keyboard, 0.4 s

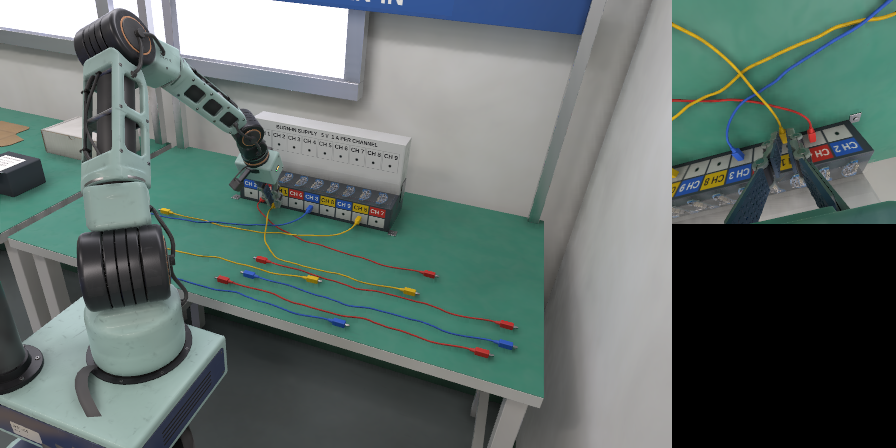R -130 628 1189, 17 87 47, -94 0 35, 11. Base. Camera 674, 3 50 86, 100 -6 0

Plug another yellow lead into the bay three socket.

> d7 w18 x11
